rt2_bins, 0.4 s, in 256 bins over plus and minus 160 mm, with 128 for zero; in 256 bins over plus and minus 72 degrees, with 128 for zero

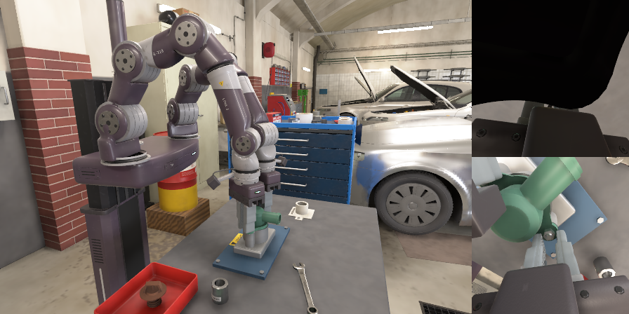R 401 -188 92, -1 0 -100, 73 -68 -1, 18. L 429 -81 93, 0 0 -100, -74 68 0, 18. Base. Camera 545 -829 433, -25 94 -23, 97 25 -2

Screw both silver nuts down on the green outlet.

0 134 127 128 129 127 217 206 121 130 128 128 128 218 206 128 128 128
